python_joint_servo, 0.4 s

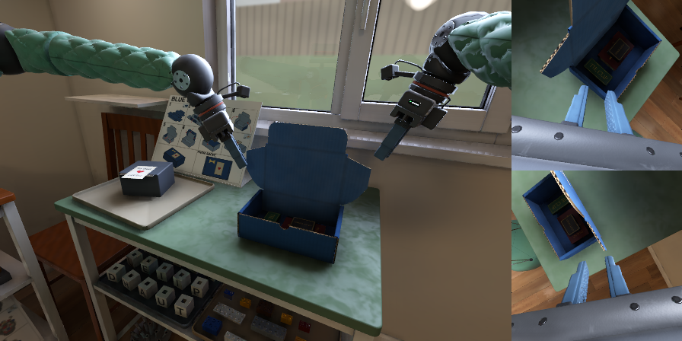R joints 102 56 -89 86 114 -89 -48, 850 -380 975, -1 36 -93, 98 -16 -7, 26. L joints 109 29 -101 108 97 -54 27, 750 -94 927, 22 -44 -87, -80 -59 9, 26. Torso joints 466. Base. Camera 306 -401 1121, 80 48 -37, 52 -85 2
right.servo_j([1.773, 0.973, -1.560, 1.493, 1.986, -1.562, -0.835])
right.gripper.move(0.026)
left.servo_j([1.894, 0.509, -1.769, 1.877, 1.687, -0.947, 0.465])
left.gripper.move(0.026)
torso.move(0.466)
base.move(0.000, 0.000, 0.000)

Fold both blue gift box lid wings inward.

right.servo_j([1.721, 0.936, -1.508, 1.429, 2.042, -1.591, -1.110])
left.servo_j([1.821, 0.599, -1.691, 1.851, 1.803, -0.926, 0.019])
